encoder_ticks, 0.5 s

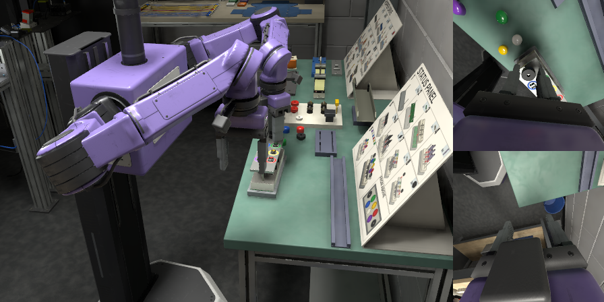R joints 123 64 83 114 -18 -133 7, 420 -259 182, 0 0 -100, 100 6 0, 70. L joints 111 33 84 113 -38 -108 -20, 407 57 92, 1 0 -100, 73 -69 0, 36. Torso joints 655. Camera 662 -1039 672, -29 82 -49, 95 31 -4
3452,2777,2993,3341,1841,537,2127,70,3307,2425,3008,3333,1617,823,1819,36,655

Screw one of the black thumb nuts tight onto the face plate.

3451,2778,2993,3342,1839,538,2126,70,3481,2387,2834,3328,1663,987,2539,36,655
